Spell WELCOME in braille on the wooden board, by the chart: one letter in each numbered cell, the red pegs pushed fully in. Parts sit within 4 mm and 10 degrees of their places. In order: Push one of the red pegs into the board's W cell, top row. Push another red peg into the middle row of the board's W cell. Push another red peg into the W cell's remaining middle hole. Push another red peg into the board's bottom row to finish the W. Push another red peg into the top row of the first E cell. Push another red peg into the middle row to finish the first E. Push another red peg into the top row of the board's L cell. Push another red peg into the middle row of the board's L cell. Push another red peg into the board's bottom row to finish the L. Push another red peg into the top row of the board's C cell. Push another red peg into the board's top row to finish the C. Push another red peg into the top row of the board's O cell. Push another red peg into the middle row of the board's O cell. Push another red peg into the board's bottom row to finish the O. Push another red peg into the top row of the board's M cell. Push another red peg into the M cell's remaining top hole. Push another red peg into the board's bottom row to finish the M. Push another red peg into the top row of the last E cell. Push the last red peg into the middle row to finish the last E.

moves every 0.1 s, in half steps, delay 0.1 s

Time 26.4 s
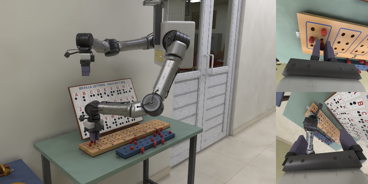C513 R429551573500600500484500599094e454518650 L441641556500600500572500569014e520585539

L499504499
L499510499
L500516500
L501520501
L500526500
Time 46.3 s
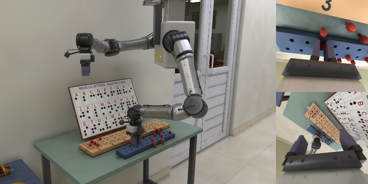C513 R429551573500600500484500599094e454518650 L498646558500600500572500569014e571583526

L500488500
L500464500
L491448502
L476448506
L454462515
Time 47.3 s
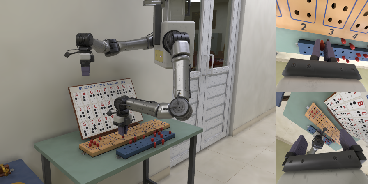C513 R429551573500600500484500599094e454518650 L477635564500600500572500569014e554587530

L419502527
L419506527
L434514522
L460526512
L486528505
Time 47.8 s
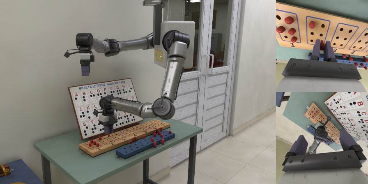C513 R429551573500600500484500599094e454518650 L457638571500600500572500569014e533590541

L497520500
L500510500
hold
hold
hold
L500502500
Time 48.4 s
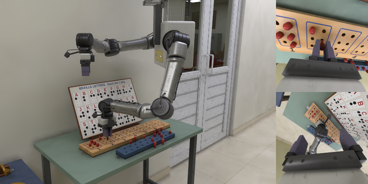C513 R429551573500600500484500599094e454518650 L457641571500600500572500569014e532590541

L500508500
L500514500
L501520501
L501526501
L501534501
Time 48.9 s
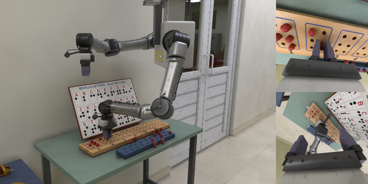C513 R429551573500600500484500599094e454518650 L456644571500600500572500569014e533591542

L501528501
hold
hold
L501506499
L501500499500500500510
L500500500500500500506
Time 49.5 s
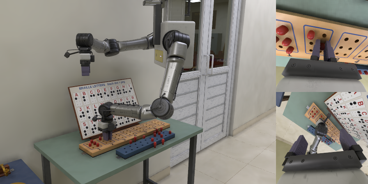C513 R429551573500600500484500599094e454518650 L456646571500600500572500570014e532591543

hold
hold
L500498500
hold
L501496499500500500506
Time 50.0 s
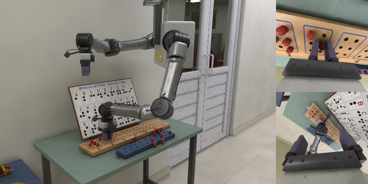C513 R429551573500600500484500599094e454518650 L456646571500600500572500570020e532591543

L501474499e504500499
L507454499
L531454496
L560470489
L583488484
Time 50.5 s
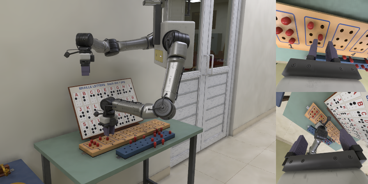C513 R429551573500600500484500599094e454518650 L463637570500600500572500570026e539591539

L589498484
L587500486
L581502485
L571508486
L554512488
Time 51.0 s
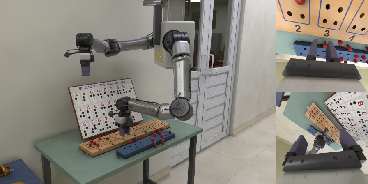C513 R429551573500600500484500599094e454518650 L485638566500600500572500570026e558587530

L530516494
L513516499
L503510500
L500504500
hold
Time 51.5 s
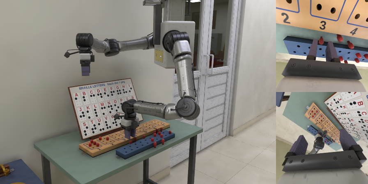C513 R429551573500600500484500599094e454518650 L489641565500600500572500570026e562587529

hold
L500522500
L500544500
L500540503
L499524501
L499510499
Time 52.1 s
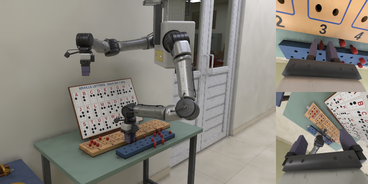C513 R429551573500600500484500599094e454518650 L489647566500600500572500569026e562588531

hold
hold
L500500500500500500474
hold
hold
hold
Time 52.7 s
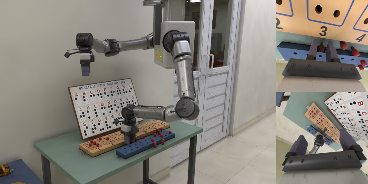C513 R429551573500600500484500599094e454518650 L489648565500600500572500569024e562588531

hold
hold
hold
hold
L500484500
L500456500
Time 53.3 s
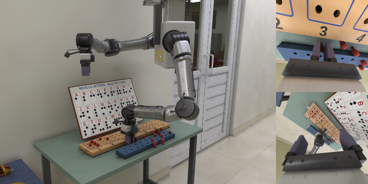C513 R429551573500600500484500599094e454518650 L489648565500600500572500569014e562588531

L493440507
L476440519e477506507
L454456536e455518528
L435480551e436526542
L428496557e425526552
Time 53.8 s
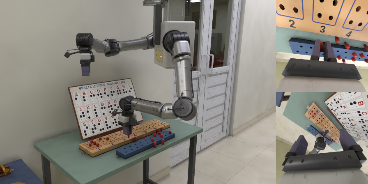C513 R429551573500600500484500599094e454518650 L483635571500600500572500569014e553590535

L425500560e424522556
L426502559
L429506556
L446514544
L469526525
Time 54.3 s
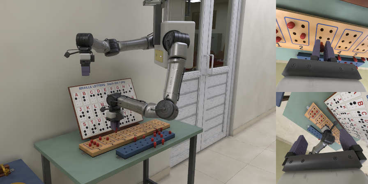C513 R429551573500600500484500599094e454518650 L465636585500600500572500570014e537594547

L488528508
L499518501
L499508501
hold
hold
